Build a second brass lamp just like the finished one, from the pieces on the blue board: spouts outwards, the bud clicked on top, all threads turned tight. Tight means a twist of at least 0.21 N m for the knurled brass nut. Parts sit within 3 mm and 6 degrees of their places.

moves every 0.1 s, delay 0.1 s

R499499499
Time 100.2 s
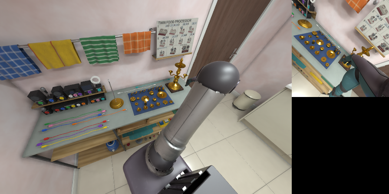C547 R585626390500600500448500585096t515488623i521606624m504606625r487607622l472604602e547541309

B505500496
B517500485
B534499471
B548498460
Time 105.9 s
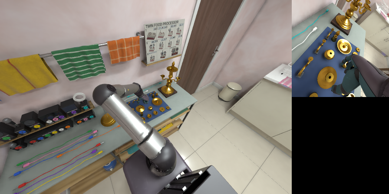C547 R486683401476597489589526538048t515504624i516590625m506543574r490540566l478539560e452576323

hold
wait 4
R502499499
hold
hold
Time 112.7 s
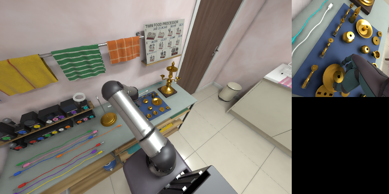C547 R465696397452585480579552533036t514512624i515583626m506545563r489543556l478542551e458576331

hold
hold
hold
hold
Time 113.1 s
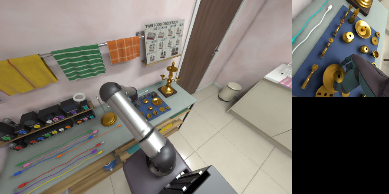C547 R465696396454587481580550533036t514512624i515582626m506545563r489543556l478542551e456577330

Rt501508499i501490499
Rt500501500i500501500
Rt500498500i500503500
Rt500496500i500505500
Rt501489500i500511500m500499503r500499502l500499501
Rt501489500i500513500m500500506r501496504l501497503
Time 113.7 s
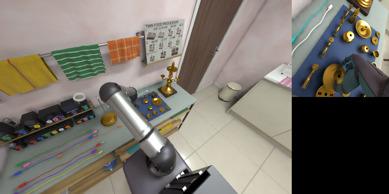C547 R465696396454587481580550533040t514510624i515584625m506545563r489543556l478542551e456577330

Rt501493500i500513499m500499507r500499505l501499504
Ri501514499m500500506r500499503l501499506
Ri501514498m500500505r500501505
Ri501515498l501499504
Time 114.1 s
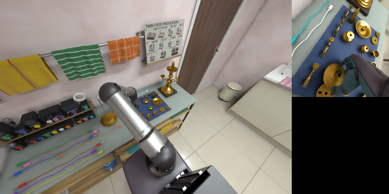C547 R464696396454587481580549533051t515500624i515588626m506544571r490541561l478540556e456577330

Ri501516497m500500502
Ri501517497r500500502
Ri501518496l500500501
Ri501518496r500499501
Ri501519496r500499501
Ri501519496
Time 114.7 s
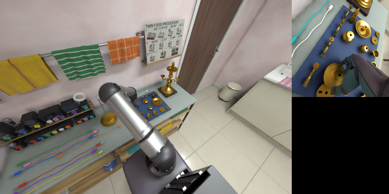C547 R464695396454587481580549533052t515500624i515590626m506544574r490540565l479539560e456577330

Ri501520495
R504497499i501520495e499500499
R503486499i502520495
R503479499502497499500i501519495
R501477498507493497500i501510497
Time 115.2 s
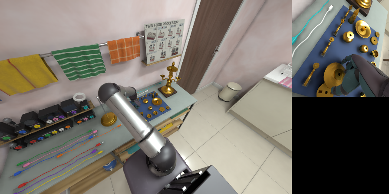C547 R464694396454587481580549533058t515500624i516601624m506544574r490540566l479539560e456577329

R498480496512489495500i499489503
R497487495516486493500i499484504
R496491494519485492500i499485503
R497494494521484493500i499493501
